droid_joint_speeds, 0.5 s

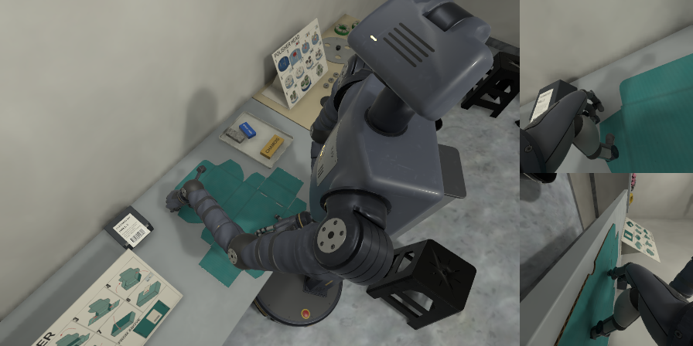R joints 6 19 -105 84 -65 -71 49, 214 -5 12, 72 -28 -63, 41 91 6, 96, tips 11 -12 121, 21 106 124, 4 106 125, -13 107 122, -28 104 102. L joints 33 -1 -52 50 4 -52 48, 564 -1 31, -14 0 -99, -99 5 14, 29, tips 16 -16 107, 16 -77 108, 6 -44 74, -10 -40 66, -21 -39 60. Torso joints 909. Base. Camera 219 408 1077, 7 -52 -85, -97 -23 6

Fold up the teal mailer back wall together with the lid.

[0.00, -0.01, 0.00, -0.02, 0.00, 0.01, 0.01, 0.08, 0.002, 0.001, 0.000, 0.000, 0.000, 0.000, 0.000, 0.000, 0.000, 0.000, 0.000, 0.000, 0.000, 0.000, 0.000, 0.06, -0.02, -0.13, -0.16, 0.06, 0.12, 0.08, 0.69, 0.000, 0.000, 0.000, 0.000, 0.000, 0.000, 0.000, 0.000, 0.000, 0.000, 0.000, 0.000, 0.000, 0.000, 0.000, 0.000, 0.000, 0.000, 0.000]
